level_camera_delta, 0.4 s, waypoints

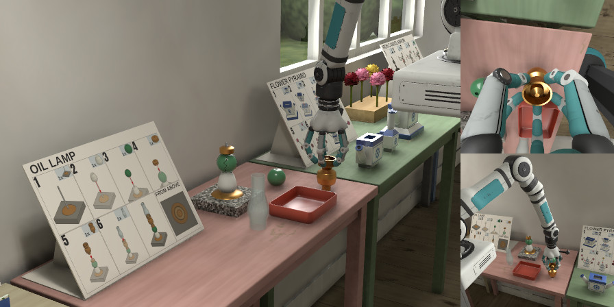R 273 593 1867, 0 100 0, 15 0 -99, 48, tips 0 -33 146, 31 -10 147, 18 27 147, -18 25 147, -31 -10 147. Camera 687, 0 29 96, 100 1 0

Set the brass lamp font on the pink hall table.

R499493500500498500516t500491500i509497499m506507499r494508499l491496500
